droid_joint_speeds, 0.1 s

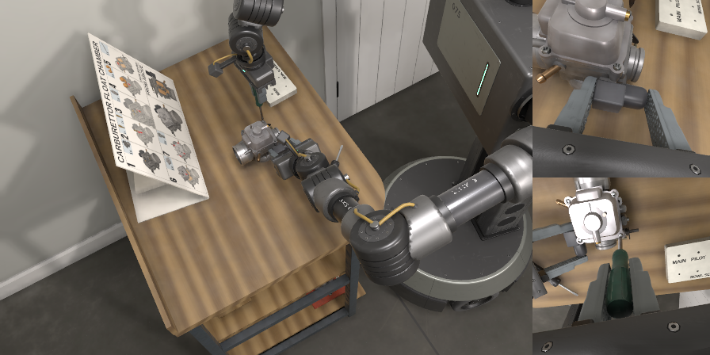R joints 122 16 -127 97 -59 27 -28, 547 -166 969, 0 0 -100, 30 -95 0, 18. L joints 85 17 -118 100 -6 -10 -94, 523 -86 834, 19 -79 -58, -97 -24 0, 50. Torso joints 671. Base. Camera 623 654 1989, -3 -50 -86, -96 26 -12

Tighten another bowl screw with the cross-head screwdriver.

[-0.11, 0.07, 0.15, -0.07, -0.19, -0.06, -2.27, 0.93, -0.01, -0.01, 0.00, -0.02, 0.00, 0.01, 0.00, 0.63, 0.005, 0.000, 0.000, 0.00]
